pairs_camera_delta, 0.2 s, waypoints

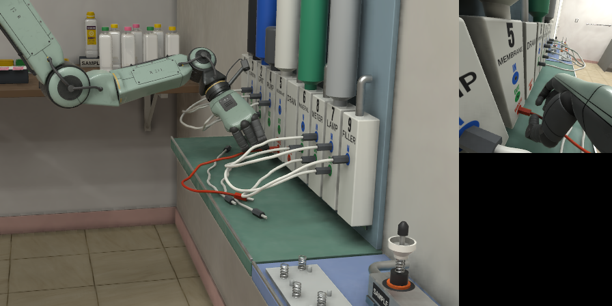R 82 -11 1866, 48 81 34, 22 27 -94, 12, tips 22 34 129, 23 78 131, 8 53 89, -13 49 80. Camera 552, 2 -96 -26

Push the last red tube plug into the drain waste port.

position x=-13 y=-8 z=-26 rotation rx=+0.2 ry=+4.8 rz=+3.2 grip=+1 thumb thumb_x=+0 thumb_y=+0 thumb_z=+0 index index_x=+0 index_y=+0 index_z=+0 middle middle_x=-1 middle_y=+0 middle_z=+0 ring ring_x=+0 ring_y=+0 ring_z=+0
